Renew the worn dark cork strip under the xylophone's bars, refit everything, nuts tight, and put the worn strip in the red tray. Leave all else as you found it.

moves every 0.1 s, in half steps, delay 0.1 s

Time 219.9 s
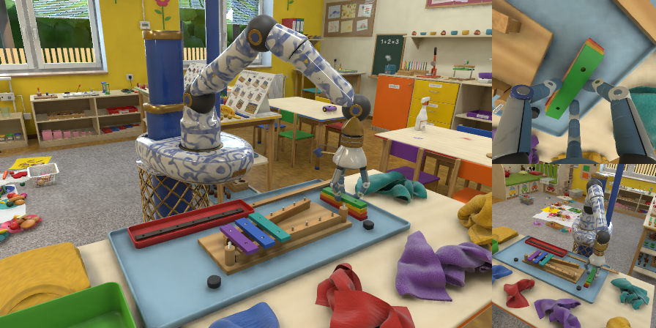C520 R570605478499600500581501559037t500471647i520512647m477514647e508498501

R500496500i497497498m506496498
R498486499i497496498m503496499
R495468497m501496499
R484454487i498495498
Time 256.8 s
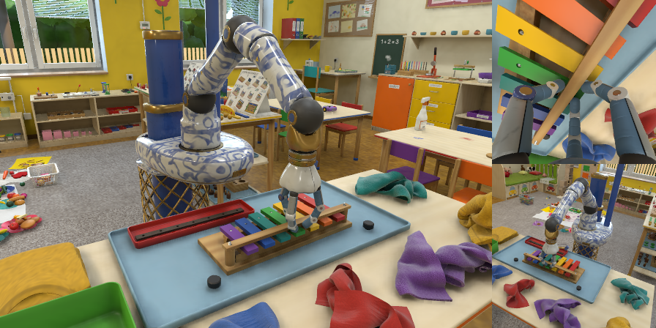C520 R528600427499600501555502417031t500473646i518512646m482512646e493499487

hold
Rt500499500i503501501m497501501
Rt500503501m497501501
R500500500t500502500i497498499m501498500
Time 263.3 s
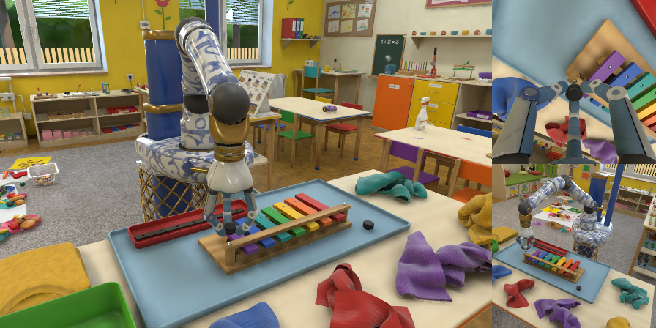C520 R491590405500600500575500566024t500481646i517510646m482510646e464500476

hold
hold
R500506500
R498510499
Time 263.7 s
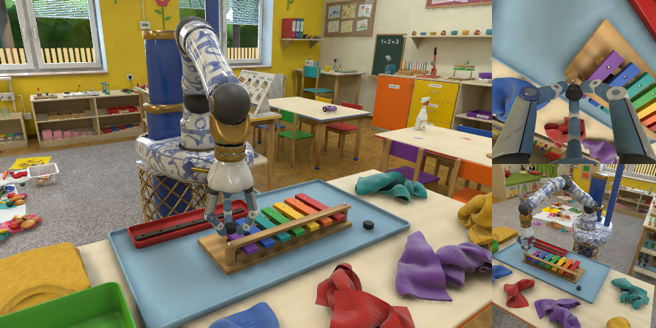C520 R490590405500600500575500566024t500481646i517510646m482510646e464501476

R496512498
R497514496
R499514497t500504499i493498498m507496497
R500514500
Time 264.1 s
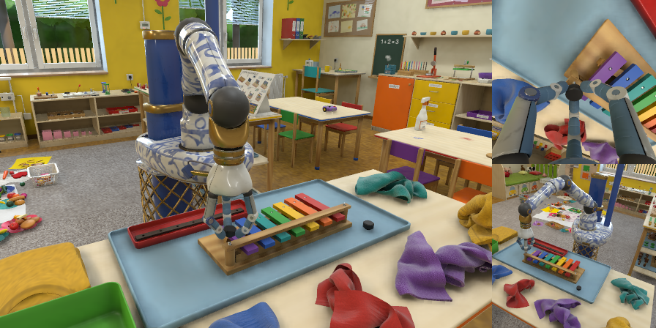C520 R490592404500600500575500566024t500481646i517510646m482510646e464502475

R500512500
R500514500
R500514500
R500514500
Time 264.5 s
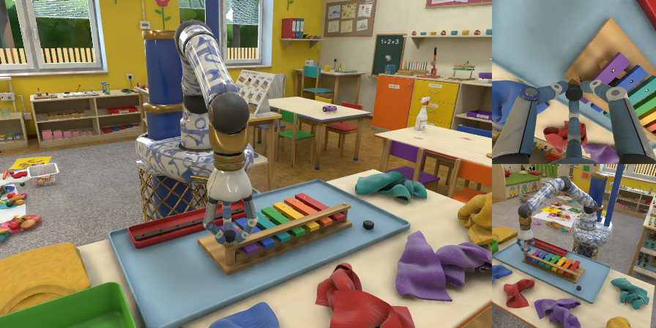C520 R490595404500600500575500566024t500481647i517510646m482510646e464503474

R500512500
hold
R500502500
hold
hold
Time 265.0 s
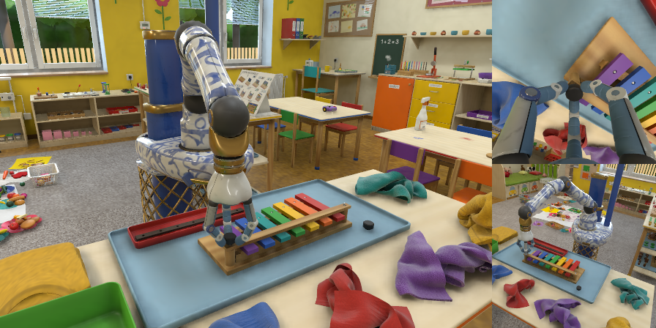C520 R490596404500600500575500566024t500481646i517511646m482510646e464503474

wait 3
R500502500500546500500t500504498i493496497m507497497
R500502500498592499500
R499502502498610499500
R499502502500610500500
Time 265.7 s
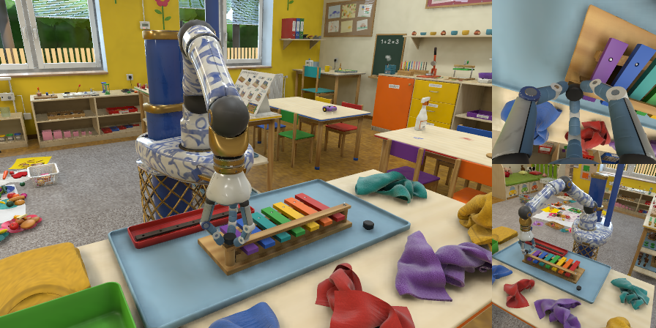C520 R490596404500600500598500519024t500481646i517509646m483511646e467502475

R500502500500610500500
R500502500500610500500
R500502500500610500500i492499497
R500502500500612500500
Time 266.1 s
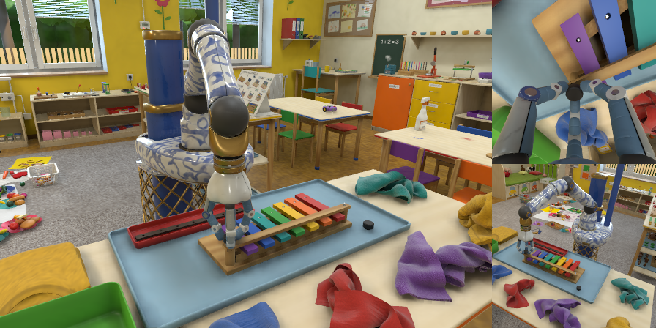C520 R490596404500600500581500441024t500481646i517509646m483511646e473502476

R500502500500610500500m505495498
R500502500500610500500
R500502500500612500500
R500502500500610500500
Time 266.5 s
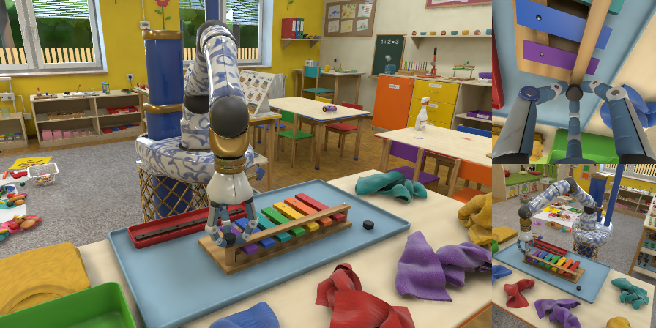C520 R490596404500600500512500401024t500481646i517510646m483511646e478502478

R500502500500610500500
R500502500499610502500
R500502500499612502500
R500502500498612499500
